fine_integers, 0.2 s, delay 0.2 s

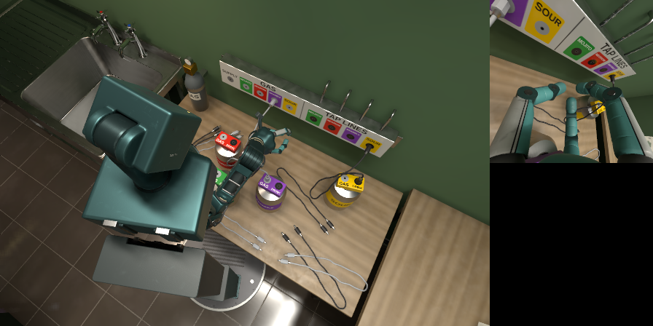R 418 -249 333, 55 -67 -50, -63 -72 28, 20, tips 0 -19 152, 15 9 151, -16 9 151. Base. Camera -132 -202 1293, 40 8 -91, 15 -99 -2
41847,-24882,33272,22220,-6346,11011,1991,0,-1907,15151,1522,879,15131,-1569,906,15099,0,0,0

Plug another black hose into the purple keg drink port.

33805,-32022,27569,21547,-11662,8460,2531,0,-2097,15241,1840,1073,15273,-1809,1114,15239,8,0,-1
